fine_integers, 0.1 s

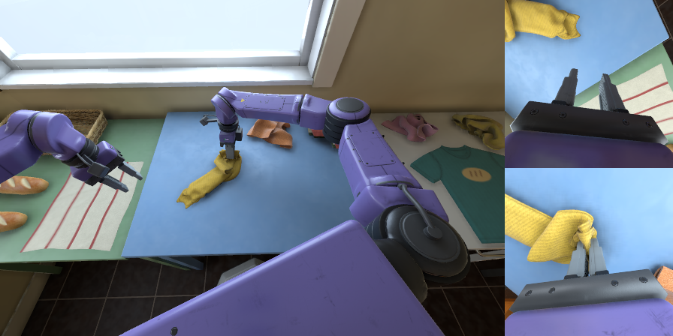R 546 -130 851, -16 9 -98, 86 -48 -18, 9. L 489 186 963, -10 -25 -96, -34 92 -20, 39. Base. Head -24 57. Camera 113 -28 1433, 49 -22 -84, -41 -91 0
54560,-12982,85140,-25645,-15115,1335,914,48896,18561,96286,4980,-29436,3432,3866,0,0,0,-4190,10018

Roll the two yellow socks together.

54432,-12970,84913,-25742,-15186,1314,426,48973,18540,96279,4980,-29431,3428,3866,-7,0,3,-4187,10017
